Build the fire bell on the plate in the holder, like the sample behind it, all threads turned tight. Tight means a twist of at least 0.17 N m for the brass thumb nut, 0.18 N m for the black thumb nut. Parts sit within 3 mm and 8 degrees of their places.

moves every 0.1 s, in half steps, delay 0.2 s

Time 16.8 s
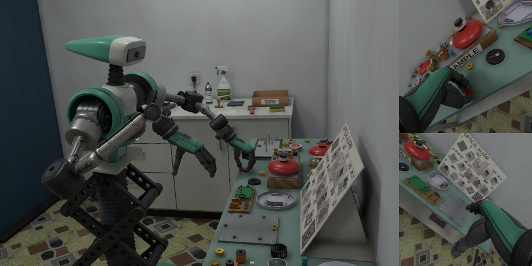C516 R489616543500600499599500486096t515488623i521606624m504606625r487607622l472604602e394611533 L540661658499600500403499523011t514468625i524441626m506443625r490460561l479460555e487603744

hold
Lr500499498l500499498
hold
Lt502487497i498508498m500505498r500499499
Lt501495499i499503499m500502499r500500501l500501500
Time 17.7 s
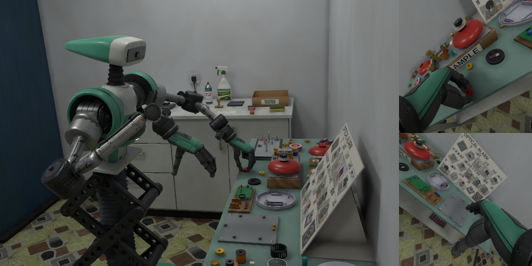C516 R489616543500600499599500486096t515488623i521606624m504606625r487607622l472604602e394611533 L540661657499600500403499523014t514470625i524440626m506442625r490459559l478460553e487603744

Lt500505500i500493500m500494500r500500501l500500501
Lt501507499i500490499m500492500r500501504l501501504
Lt501507499i499491499m500494500
Lt501505499r500500504l500500504
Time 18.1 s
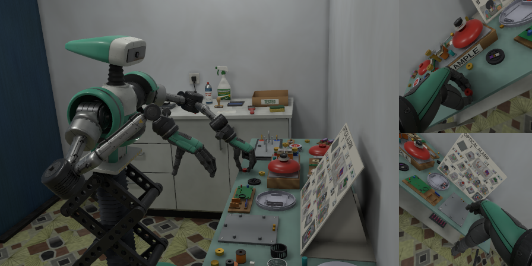C516 R489616543500600499599500486096t515488623i521606624m504606625r487607622l472604602e394611533 L540661658499600500403499523020t514472625i524436626m506437625r490459559l478460554e487603744

Li500501500r500499503l500500503
Lt500498500i500499500m501500500r500500503
Lt500492499i500502499m500502499r500500501
Lt501487498i500504499m500505498r500500498l501499498
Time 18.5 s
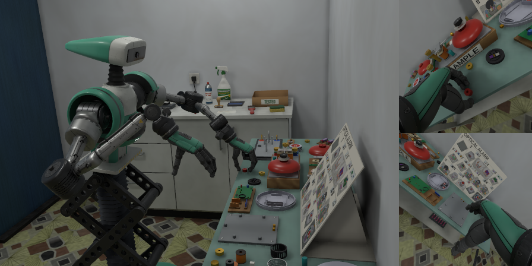C516 R489616543500600499599500486096t515488623i521606624m504606625r487607622l472604602e394611533 L540662658499600500403499523031t515478624i524430625m506433625r490460564l478461559e487603744

Lt501486497i499506499m500506498r500500497
L500496500t499503501i500499501m500497501r500500501l500500501
L500478500t499506502i500497501m500497502
L500458500t499503501i500499500m500498501r500500501l500500501
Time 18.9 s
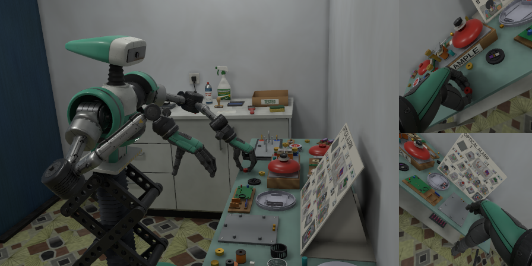C516 R489616543500600499599500486096t515488623i521606624m504606625r487607622l472604602e394611533 L540661658499600500403499523016t516466622i523434625m506437624r490460563l479460557e487603744

L500436500t500503501i500501500m500498500r500500501l500500501e507472504
L499430502
hold
L499496502
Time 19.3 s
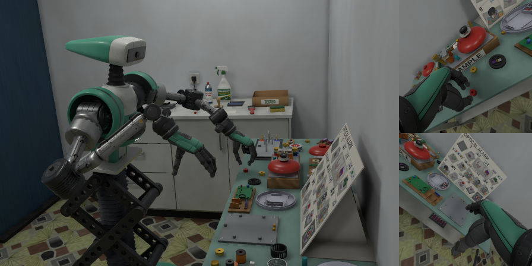C516 R489616543500600499599500486096t515488623i521606624m504606625r487607622l472604602e394611533 L540652657499600500403500522023t515471624i523432625m506434625r490460565l479461559e488600744

L499514502t500501500
L500508500
hold
hold
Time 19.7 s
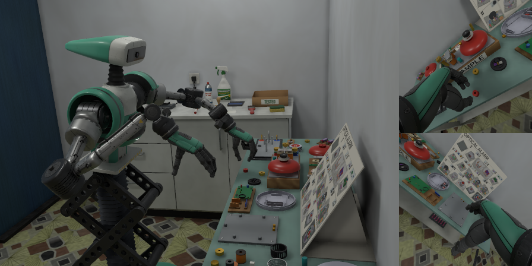C516 R489616543500600499599500486096t515488623i521606624m504606625r487607622l472604602e394611533 L540650658499600500403499522026t515473624i523433625m506433625r490460566l478461560e488598745

L501518498
L505538496
L505548496
L504544498
L500534500
